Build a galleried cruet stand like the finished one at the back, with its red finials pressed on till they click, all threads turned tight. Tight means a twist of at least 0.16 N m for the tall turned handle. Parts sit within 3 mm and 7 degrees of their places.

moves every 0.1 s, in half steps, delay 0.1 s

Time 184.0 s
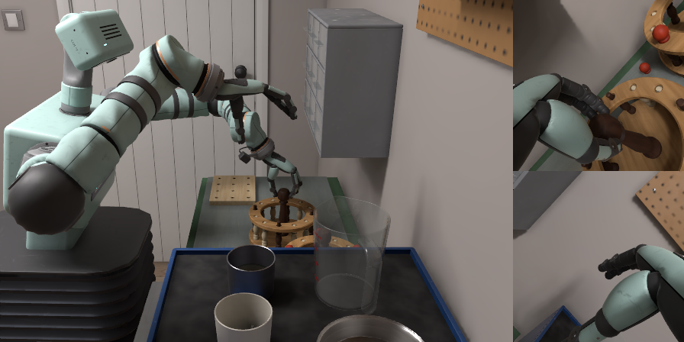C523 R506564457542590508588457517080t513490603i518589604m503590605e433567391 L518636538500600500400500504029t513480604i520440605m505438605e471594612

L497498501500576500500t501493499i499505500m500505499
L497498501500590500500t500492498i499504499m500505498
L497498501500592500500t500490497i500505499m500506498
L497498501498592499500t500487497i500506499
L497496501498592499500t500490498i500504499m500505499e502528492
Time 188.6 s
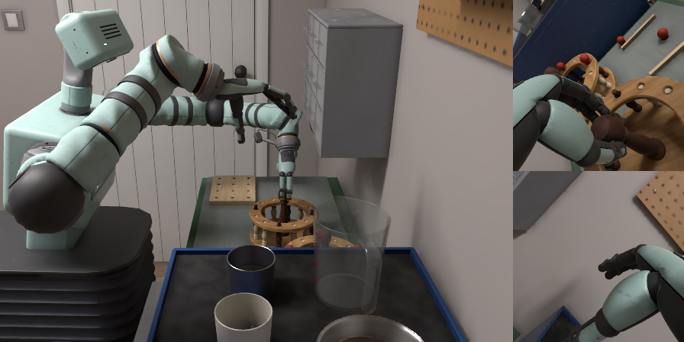C523 R506564457542590508588457517080t513490603i518589604m503590605e433567391 L519636538500600500493500600033t514486604i520441605m505440605e469602613

L497498501500454500500
L498498504502408501500
L497496505500396500500t500499500e484476528
L497496501498396499500i500497500m500497500
L498496499498394499500t500498500
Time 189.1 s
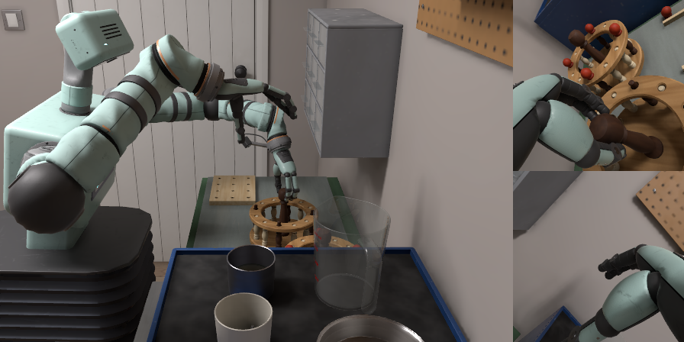C523 R505564457543590508588457517080t513490603i518589604m503590605e433567391 L519637539500600501435499576034t513486604i520440605m505439605e466597619

L500496500498392499500i500497500
L501496503500392500500
L499496502500392500500t499497500i500503500m500503500
L499496502500392500500t499495500i500505500m500505500
L497496501503398499500
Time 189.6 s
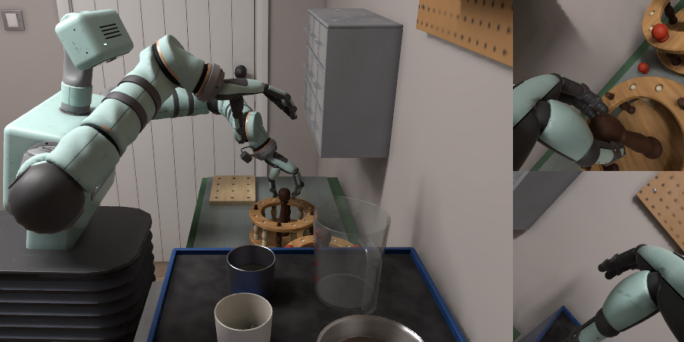C523 R506564457542590508589457517080t513490603i518589604m503590605e433567391 L519637539500600499401499485033t513484604i520438605m505438605e474588605

L497494501503430499500t500495500i500505500m500505500
L497494501502464501500t500501500i500505500m501500500
L496496503502492501500i500505500
L498496504500514500500t501493498i499503499m500504498
L497498501499552502500t502485497i499505498m499507498
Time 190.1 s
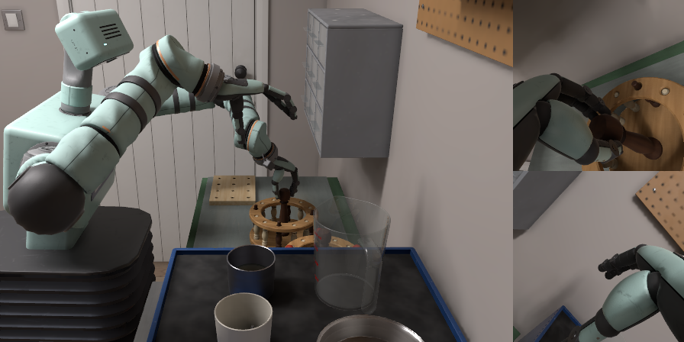C523 R506564457542590508589457517080t513490603i518589604m503590605e433567391 L520636539500600500416500446029t512483605i520443606m506440605e477583598

L497498501500586500500t501489498i499503498m499505498
L497498501500600500500t500489498i499505499m500506499
L497498501500602500500t500488497i499506498m500506498
L497498501498604499500t500486497i499507499m500507498
L498498499498604499500t500484496i499508498m500508497
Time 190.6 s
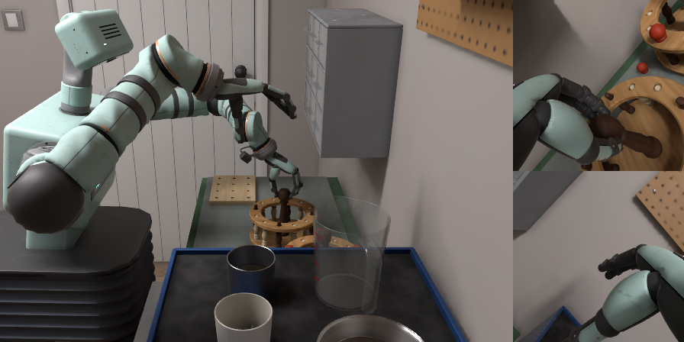C523 R506564457543590508588457517080t513490603i518589604m503590605e433567391 L519637538499600501403499526025t513480604i520444605m505442605e468595616

L498498499498604499500t500482495i499509498m500509497
L500498500497604501500t500485496i499507498m500507498
L500498500497602501500t500495499i500502499m500502499
L498496499498596499500t500501500i500499500m500499500
L498496499498570499500i500498500m500498500
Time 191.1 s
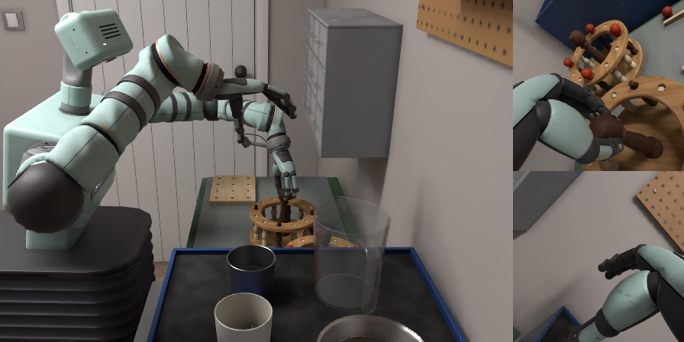C523 R506564457543590508588457517080t513490603i518589604m503590605e433567391 L519637539500600501467500594026t514481604i520444605m505442605e467601616

L498496499499538502500t499501500i500498500m500497500
L496496498499516502500t499502500i500497500m500497500
Lt499502500i500496500m500496500
Li500497500
Lt499501499
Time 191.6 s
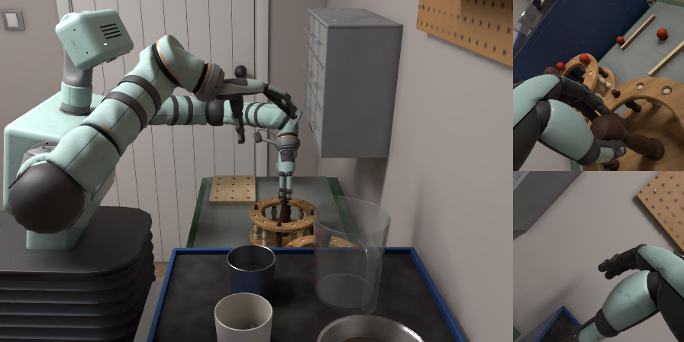C523 R506564457542590508588457517080t513490603i518589604m503590605e433567391 L519636538500600500493500600034t514485605i520440605m505438605e469602613

L500498500500494500500t499500500
L500498500500462500500
L499498502500428500500
L498496504500416500500
L499496502500414500500i500499500
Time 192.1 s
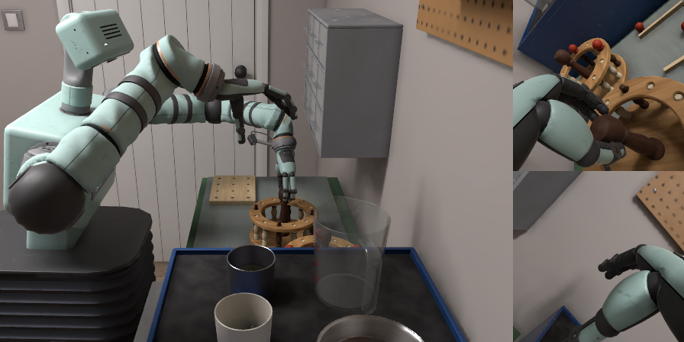C523 R506564457542590508588457517080t513490603i518589604m503590605e433567391 L520637538500600500458500591035t513485605i520439605m505437605e466598618

L498496499500412500500i500498500e503482499
L500496500500412500500
L500496500498412499500
L499496502498412499500t499497500i500502500m501502500
L497498501500412500500t499495500i500504500m501504500
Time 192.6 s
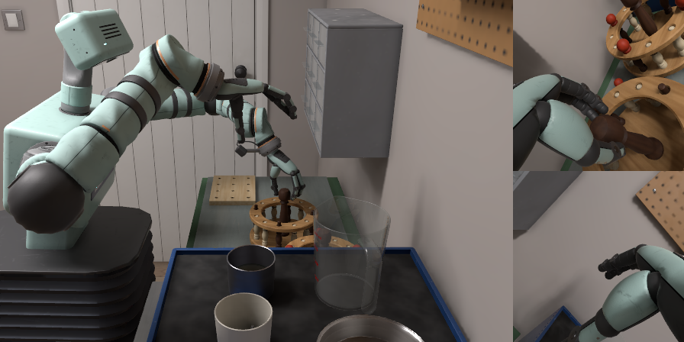C523 R506564457542590508589457517080t513490603i518589604m503590605e433567391 L520637539500600500405500530036t513485605i520437605m505437605e469592614

L497498501500416500500t500495500i500504500
L499496502500440500500t501500500i500504500m500504500
L499496502502468501500i500504500m500504500
L499496502502492501500i500504500m500504500
L496498503500516500500i500504500m500504500
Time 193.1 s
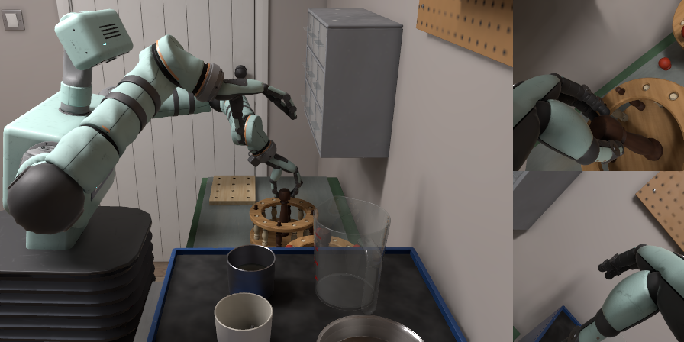C523 R506564457542590508588457517080t513490603i518589604m503590605e433567391 L520637539500600500403500476029t513484605i520443605m506442605e474588605

L496498500500554500500t500499500i500504500m500499500
L496498500499588502500i500500501m499500500
L496498500500602500500t500491498i499503499m500504498
L496498503498606499500t500483496i499506498m500509497
L497496501498606499500t501478494i499510496m500511496
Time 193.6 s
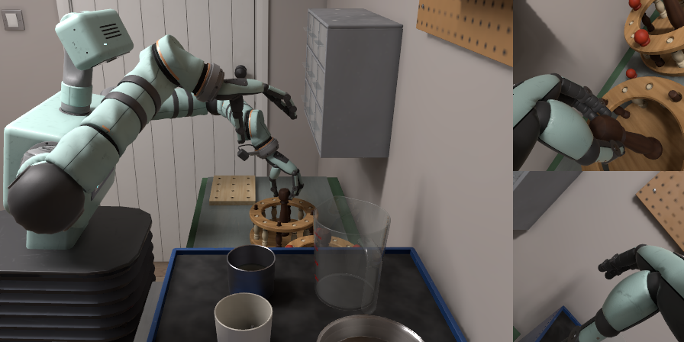C523 R506564457542590508588457517080t513490603i518589604m503590605e433567391 L520637538500600501409499542026t514482604i520444606m505443605e467595617

L499496502498606499500t500485497i499507498m499507498
L499496502498606499500t500495500i500502500m500502500
L500496500497600501500t500501500i500499500m500499500
L498496499497570501500t499502500i500498500m500498500
L498496499498538499500t498502500i500497500m500497500
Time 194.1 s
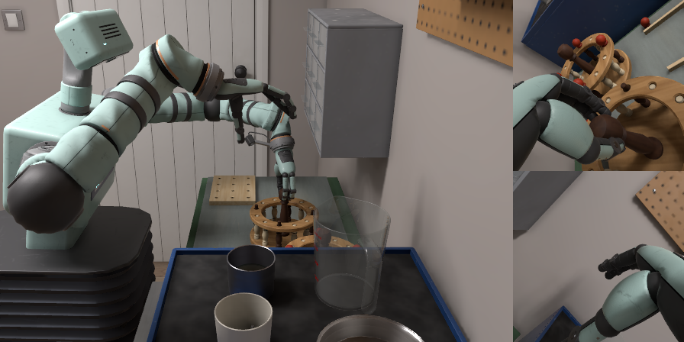C523 R506564457543590508588457517080t513490603i518589604m503590605e433567391 L519637538500600500482500598027t516483605i520444605m506443605e468600614

L498496499500516500500t498502500i499497500m500496500
Lt499503500i500496500m500496500
Lt499503499
hold
L497496501500494500500t499500500i500497500m500499500
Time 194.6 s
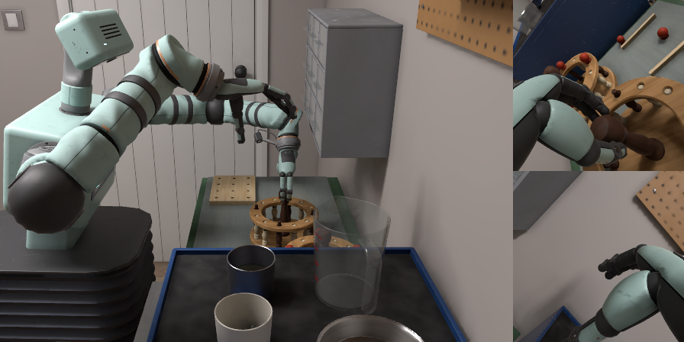C523 R506564457542590508588457517080t513490603i518589604m503590605e433567391 L519637538500600500493500600036t514487604i520439605m505438605e469601613

L499496502500458500500t499498500i500497500m500499500
L499496502500420500500m500499500
L498496504500406500500i500499500m500499500
L498496504498404499500e494476513
L499496502498402499500
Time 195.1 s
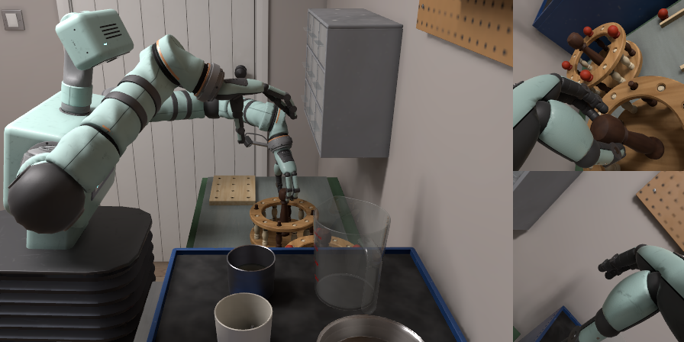C523 R505564457543590508588457517080t513490603i518589604m503590605e433567391 L520637539500600501439499579037t513486604i520436605m505437605e466595619

L500498500500402500500t500497500i500503500m500503500
L500496500500400500500t500495500i500505500m500505500
L500496500500406500500i500505500
L497496501501434498500t500496500i500505500m500505500
L497496501501466498500t500501500i500505500m500505500
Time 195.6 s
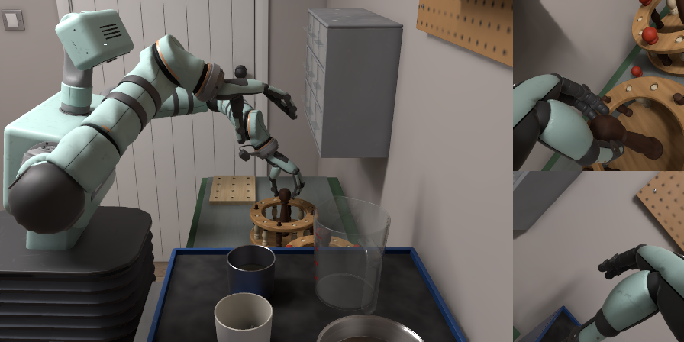C523 R506564457542590508589457517080t513490603i518589604m503590605e434567391 L520637539500600500400500503030t513483604i520441605m505441605e472589610

L499496502500492500500i500505500m500502500
L499496502500514500500t500499500i500501500m500501500
L497498501500548500500t501489498i499502499m500503498
L496498500499578502500t501482496i499505498m500506497
L496498500500590500500t501480495i499508497m500508497
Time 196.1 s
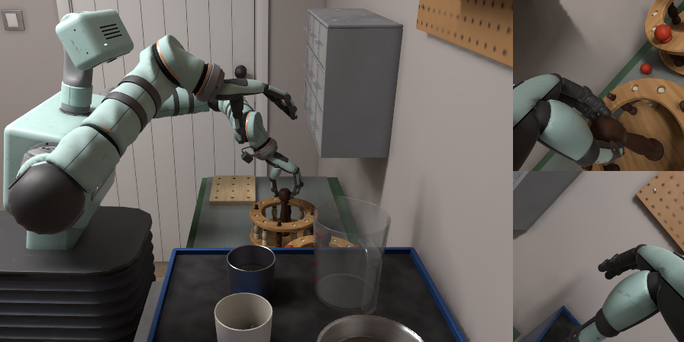C523 R506564457542590508588457517080t513490603i518589604m503590605e433567391 L520637539500600500402500519026t513482604i520444605m505443605e469591615

L499498502500594500500t501480495i499509497m499510497
L499496502500596500500
L498496499498596499500t499486497i499507499m500507498
L498496499498594499500t497495499i500503499m501501499
L498496499497590501500t496501500i500499500m501499500
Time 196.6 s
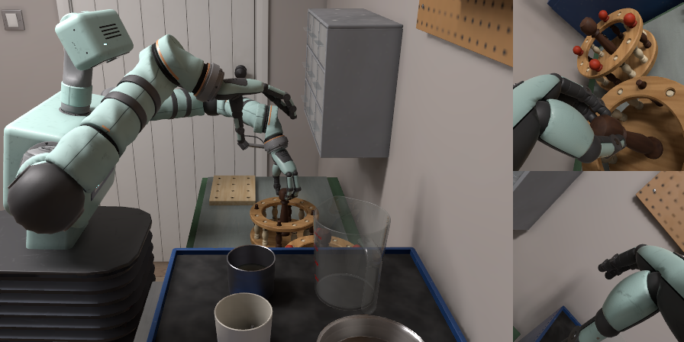C523 R506564457542590508588457517080t513490603i518589604m503590605e433567391 L520637539500600501453499588023t519480604i520446605m504444605e467597617

L497496501497564501500t496503500i500497500m501498500
L497498501498536499500t497504500i500495501m500497500
L497498501500516500500t498504500i500495501m500496500
Lt498504500i500496500m500496500
hold
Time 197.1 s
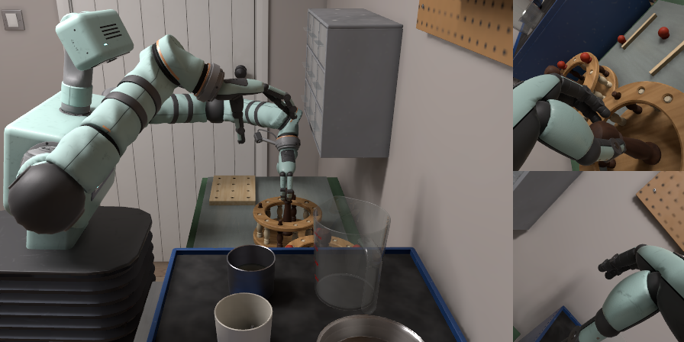C523 R506564457542590508588457517080t513490603i518589604m503590605e433567391 L519637538500600500493500600031t515484604i520442605m505440605e469599613

Lt499501500i500497500m500498500
L499496502i500496500m500498500
L507496503t499501500i500495500m500497500
L515496505500494500500t499499500i500498500m500499500
L511496505500468500500
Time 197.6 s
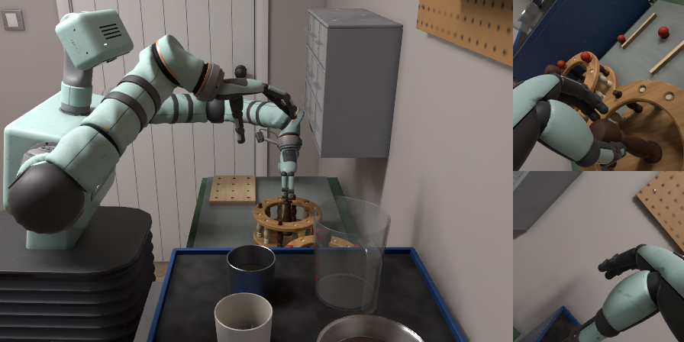C523 R506564457542590508588457517080t513490603i518589604m503590605e433567391 L521636539500600500491500600038t513486604i520436605m505436605e470599613

L503496504501438498500
L497496501501426498500
L496496500498424499500
L497498501498424499500
L500496500500424500500e504484495
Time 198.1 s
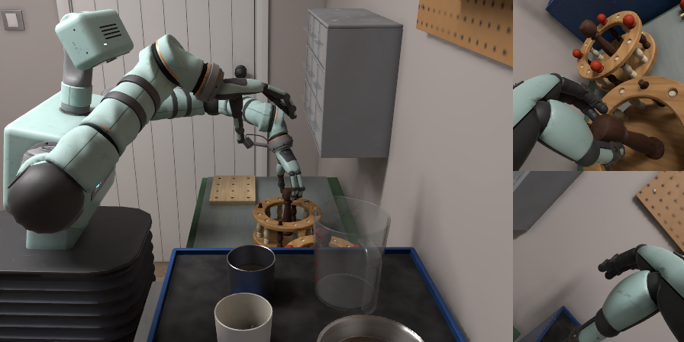C523 R505564457543590508588457517080t513490603i518589604m503590605e433567391 L522637539500600500432500573036t513485604i520437605m505436605e466593619

L500496500499424502500
L499496502500422500500t500497500i500502500m500503500
L497498501500422500500t500495500i500504500m500505500
L497496501498426499500t500498500i500504500
L497496501500448500500t500501500i500504500m500505500
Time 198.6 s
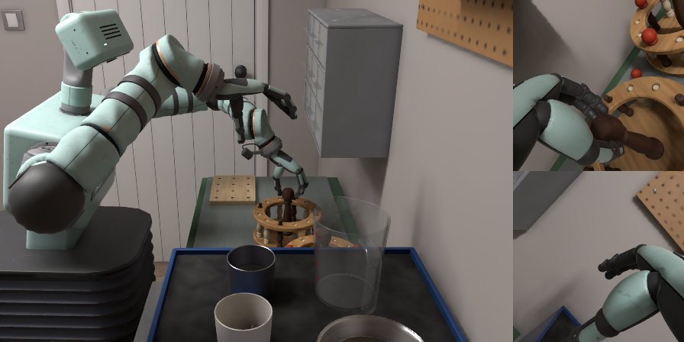C523 R506564457542590508588457517080t513490603i518589604m503590605e433567391 L522636539500600499400500510030t513483605i520440605m505440605e471588612

L499498502500470500500i500504500m500505500
L499498502500492500500t500501500i500504500m500505500
L497498501500514500500i500504500m500499500
L497498501500544500500i500504500
L496496500500572500500t500499500i500500501m500501500
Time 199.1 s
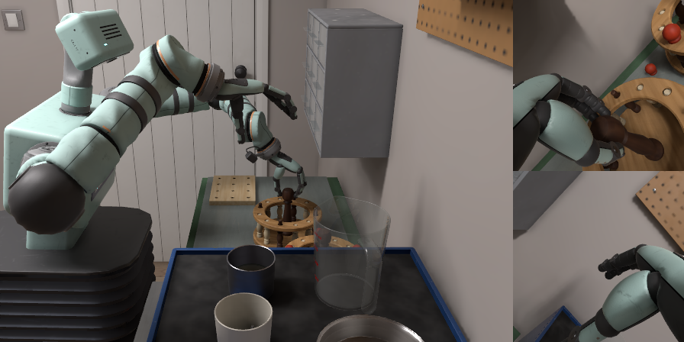C523 R506564457542590508588457517080t513490603i518589604m503590605e433567391 L522636539500600500401500513029t512485605i520444605m505442605e470589612

L496498500500582500500t501491499i500502500m500506499
L497498501500584500500t501483497i499506498m500509498
L497498501500586500500t502478495i499510497m499511496
L498496499498586499500t500485496i499507497m500508497
L498496499498586499500t497496499i500502499m500502499
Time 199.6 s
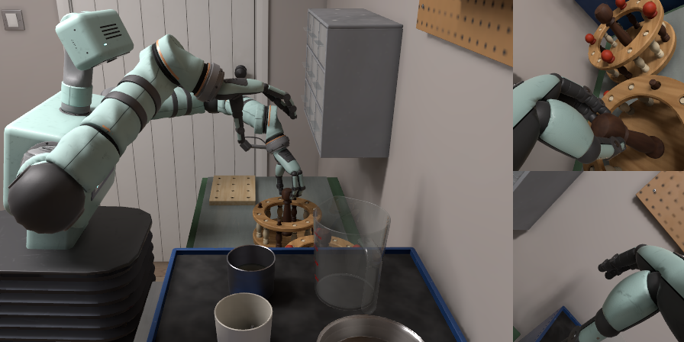C523 R506564457542590508588457517080t513490603i518589604m503590605e433567391 L522637539500600500440500580024t518481605i520444605m505446605e467594618

L498496499498582499500t495502500i500499500m501498500
L497496501500560500500t495503500i500498500m501497500
L496496500501534498500t496503500i500498500m501496500
L496496500501514498500t498503500i500498500m500496500
L497498501500504500500t499504500i500496500m500495500
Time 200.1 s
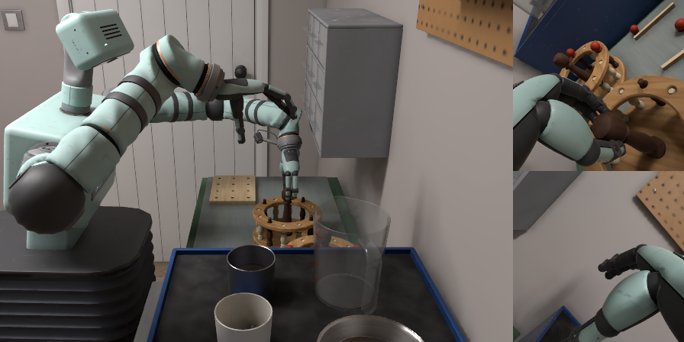C523 R506564457542590508588457517080t513490603i518589604m503590605e433567391 L522636539500600500482500598031t514485605i520441605m506441605e469598614

Lt499502500i500494500m500495500
Lt499499500i500496500
L497498501500494500500
L497498501500464500500
L496496500500432500500
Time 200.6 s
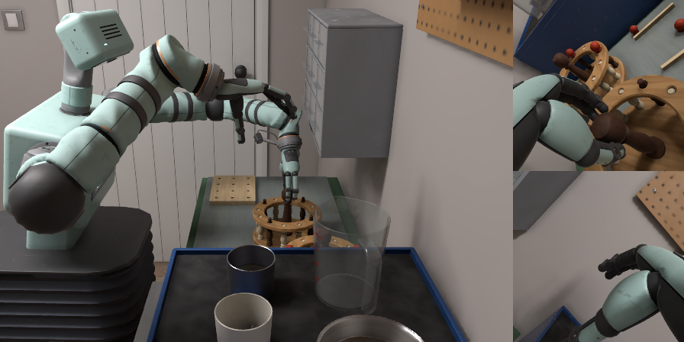C523 R506564457542590508589457517080t513490603i518589604m503590605e433567391 L522637539500600500471500596037t513486605i520436605m506436605e468597616

L496496500500418500500
L496496500500416500500
L497496501500416500500
L499496502500416500500
L500498500498416499500
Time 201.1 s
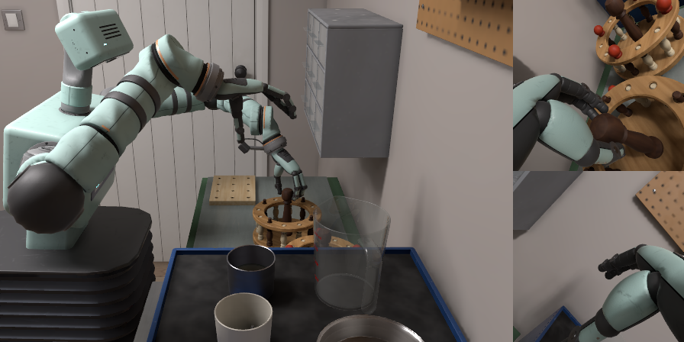C523 R506564457542590508588457517080t513490603i518589604m503590605e433567391 L522637539499600500412499547037t513485605i520436605m506436605e468589617

L500496500498416499500
L497496501500416500500
L497496501500414500500t500496500i500503500m500503500
L497498501500414500500t500494500i500505500m500505500
L497498501502420501500t500494500i500505500
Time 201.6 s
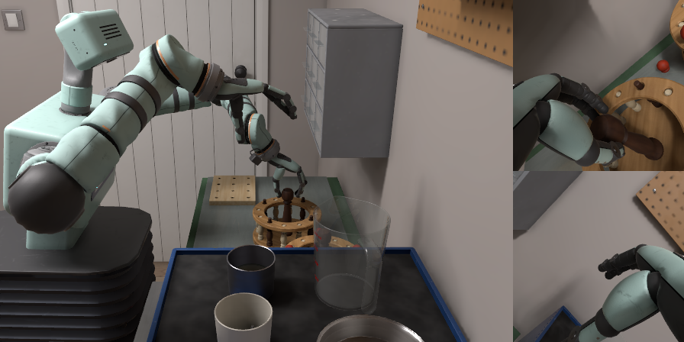C523 R506564457542590508588457517080t513490603i518589604m503590605e434567391 L522637539500600499405500469033t512483605i520439605m506439605e475582603

L497496501502442501500t500499500i500505500m500505500
L497496501502466501500i500505500m500505500
Li500505500m500505500
L496498503500496500500i500505500m500500499
Lt501491498i499503499m500504498
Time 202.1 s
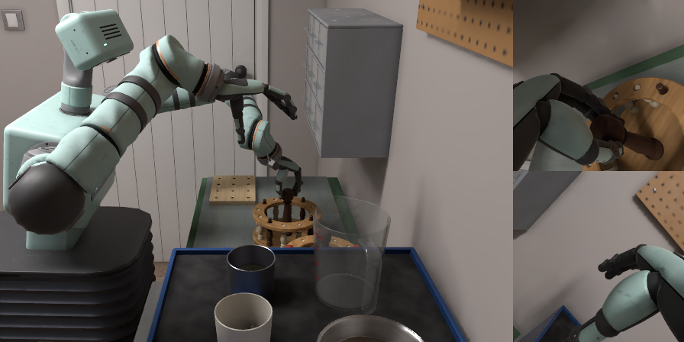C523 R506564457542590508589457517080t513490603i518589604m503590605e433567391 L522637539501600500418501442028t512484605i521445606m506443606e477578595

Lt502478494i498508497m499509496
L497496501499504502500t503473492i498510496m499512496
L499496502499522502500t503476492i498511496
L499498502500540500500t503476493i498512497
L497498501498548499500t502475492i498513496m500512496
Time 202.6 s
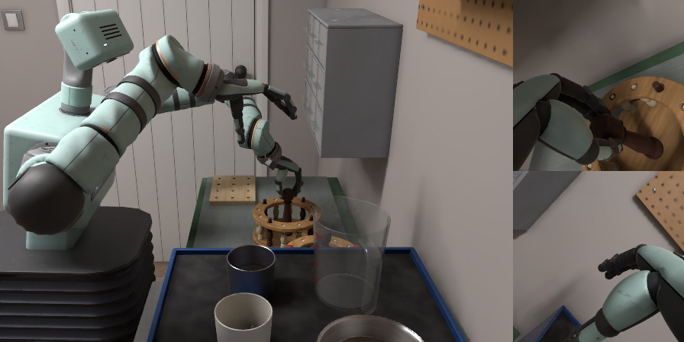C523 R506564457542590508588457517080t513490603i518589604m503590605e433567391 L522637539500600500410500456024t515480604i520444605m505444605e476580599

L497496501498550499500t500472490i498515495m500513495
L497498501500552500500t498469488i498517494m500514494
L497498501500548500500t496468487i498518494m500514494
L497498501500528500500
L497498501500510500500t495468487
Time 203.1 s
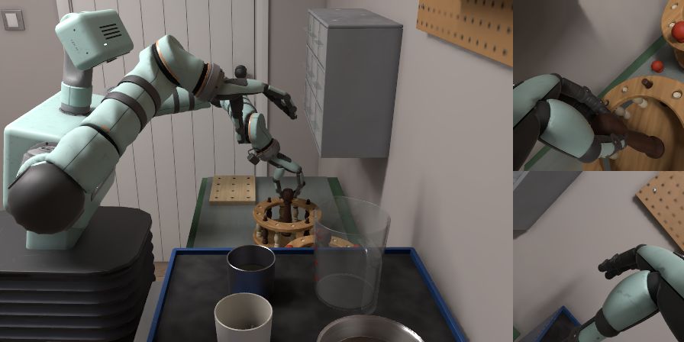C523 R506564457542590508588457517080t513490603i518589604m503590605e433567391 L522637539500600500400500495023t518480604i520444605m505445605e472586609

hold
hold
L497498501500486500500t494468487
L497496501500472500500t495475492i499513496m500511496
L499496502500480500500t498491498i499505499m500504499
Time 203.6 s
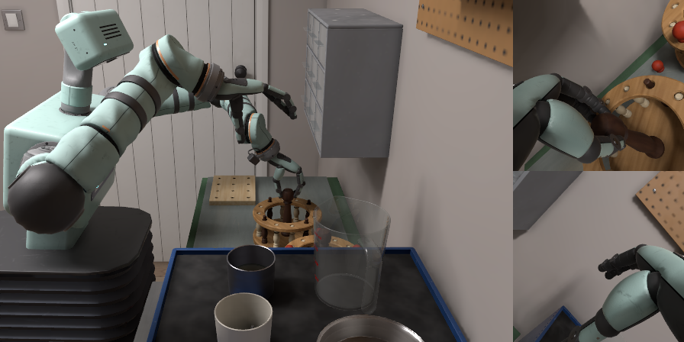C523 R506564457542590508588457517080t513490603i518589604m503590605e433567391 L522637539500600500401500485023t515480605i520444606m505444605e473584606

Lt502500500i499499500m500500499
Lt503501500i499498500m500499500
L497498501498500499500t502501500i500498500m500498500
L497498501t501501500i500498500m500498500
Lt500504500i500494500m500494500
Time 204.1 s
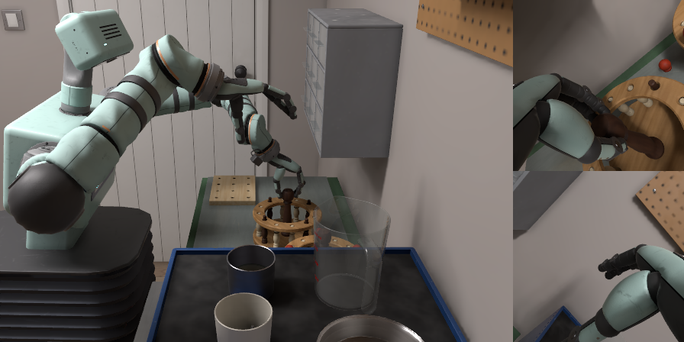C523 R506564457542590508588457517080t513490603i518589604m503590605e433567391 L522637539500600499402500482029t517483605i520442606m504442605e474584606

Lt498506500i500493500m500492500
Lt497504500m501494500
Lt497501500
Lt497499500
hold
hold
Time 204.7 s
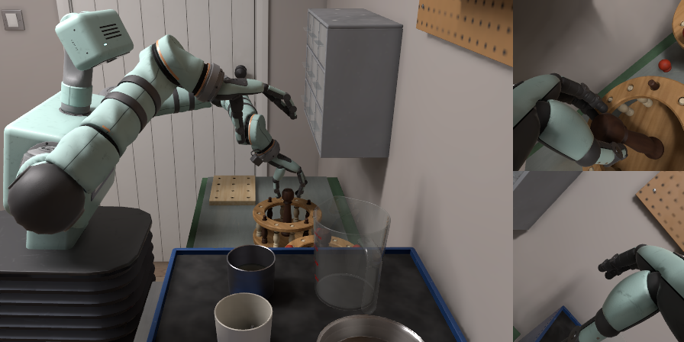C523 R506564457542590508588457517080t513490603i518589604m503590605e433567391 L522637539500600499402500482039t513487605i520435606m505435605e474584606

hold
L497502501
L497506501t500496500i500504500m500503500
Lt500494500i500506500m500505500
Lm500505500
Lt500494500i500507500m500505500
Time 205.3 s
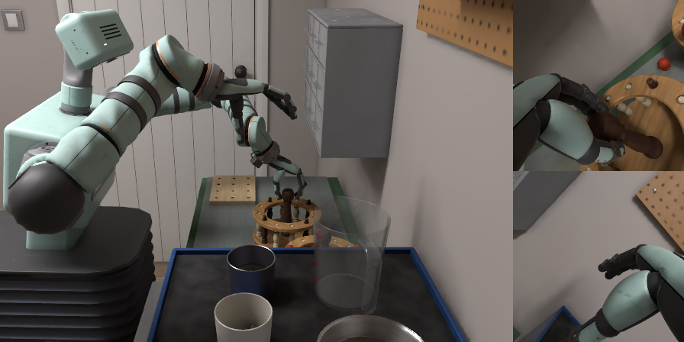C523 R506564457542590508588457517080t513490603i518589604m503590605e433567391 L522638539500600499402500482031t513483605i520440606m505439605e474585606

Lt500500499i500507500m500505500
Li500507500m500505500
Lt500497499i500503499m500501500
Lt501483497i499507498m500504498
Lt502471491i498512495m499510495
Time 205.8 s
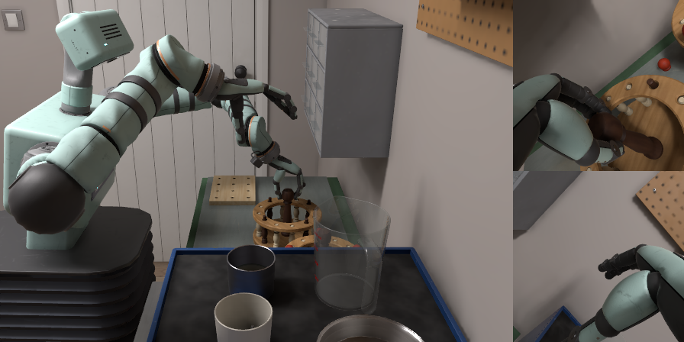C523 R506564457542590508589457517080t513490603i518589604m503590605e433567391 L522638539500600499402500482027t513482604i520444606m505443605e474585606

Lt504464486i497517494m499514494
Lm499514494
Li497518494m500514494
L498494504t503467486
L497482507
L493472514500504500500
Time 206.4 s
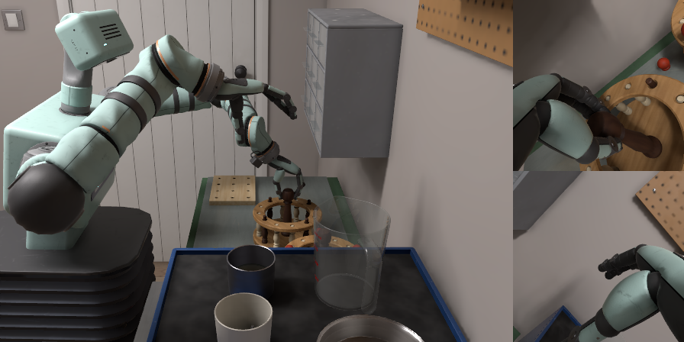C523 R506564457542590508589457517080t513490603i518589604m503590605e433567391 L522637540500600499402500482024t513479604i520443606m505443605e473584607

L480474532500510500500
L468480551500516500500
L462486564500520500500
L461492570500520500500
L466496561502518501500
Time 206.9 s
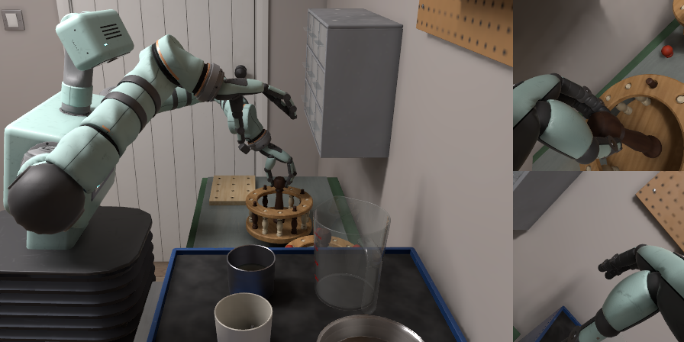C523 R506564457542590508588457517080t513490603i518589604m503590605e433567391 L515634554500600499400500497024t513479604i520443606m505443605e463583623

L472498549502516501500
L483504530500510500500
L491512514
L496510505
L497504501
